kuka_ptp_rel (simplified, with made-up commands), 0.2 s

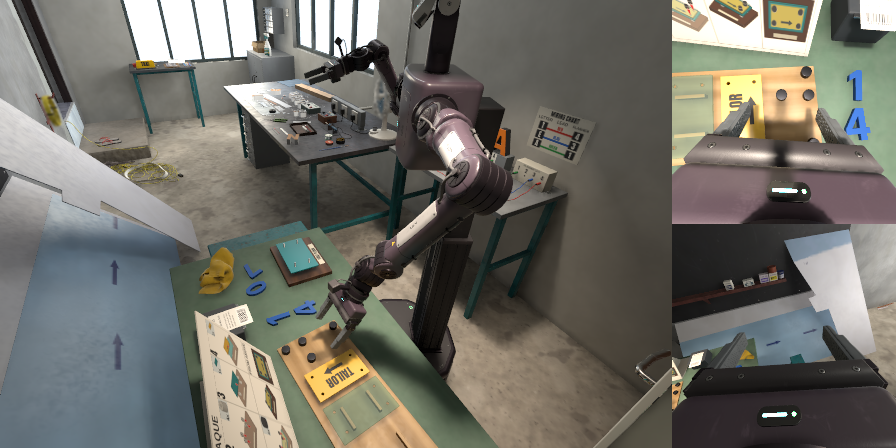R joints -12 59 61 144 -73 -9 -73, 451 -311 588, 93 23 -29, 23 -97 -2, 110. L joints 23 93 -85 111 5 -32 -70, 352 481 107, 52 24 -82, 43 -90 0, 95. Torso joints 888. Base. Camera 334 1091 878, 0 -82 -57, -100 -2 2

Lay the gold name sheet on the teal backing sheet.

L: PTP_REL {A1 -1.04, A2 1.29, A3 -0.54, A4 -3.43, A5 -0.05, A6 1.73, A7 5.83}
